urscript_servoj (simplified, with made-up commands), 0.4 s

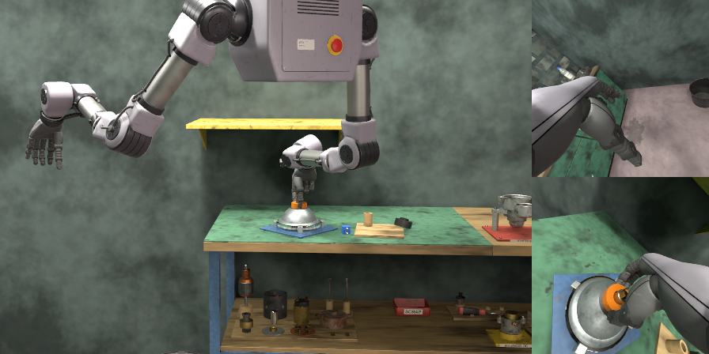R joints -3 7 90 -14 -56 37, 459 -363 96, 0 1 -100, 86 -50 -1, 45, tips 14 15 124, 23 74 125, 5 75 125, -11 40 63, -27 38 57. L joints 23 24 89 24 -75 -1, 592 425 273, 0 0 -100, -100 0 0, 96, tips 15 12 123, 26 -105 124, 5 -106 125, -16 -106 122, -40 -102 103. Torso joints 685. Base. Camera -1390 1046 530, 81 -56 -15, -57 -82 0
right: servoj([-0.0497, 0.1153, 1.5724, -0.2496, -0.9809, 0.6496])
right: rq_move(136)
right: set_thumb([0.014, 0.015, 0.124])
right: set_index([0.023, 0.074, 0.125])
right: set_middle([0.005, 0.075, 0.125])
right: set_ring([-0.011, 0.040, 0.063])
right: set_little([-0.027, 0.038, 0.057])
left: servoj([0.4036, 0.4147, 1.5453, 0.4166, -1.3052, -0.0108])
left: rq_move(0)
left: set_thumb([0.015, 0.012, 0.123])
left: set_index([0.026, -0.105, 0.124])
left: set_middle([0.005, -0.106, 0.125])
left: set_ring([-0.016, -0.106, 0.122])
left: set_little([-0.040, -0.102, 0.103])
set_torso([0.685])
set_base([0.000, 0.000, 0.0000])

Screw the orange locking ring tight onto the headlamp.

right: servoj([0.0413, 0.0188, 1.4383, -0.5677, -1.1782, 1.1579])
right: rq_move(176)
right: set_thumb([0.017, 0.039, 0.120])
right: set_index([0.022, 0.060, 0.123])
right: set_middle([0.005, 0.062, 0.122])
right: set_ring([-0.011, 0.040, 0.059])
right: set_little([-0.027, 0.038, 0.054])
left: servoj([0.4027, 0.4149, 1.5462, 0.4172, -1.3057, -0.0104])
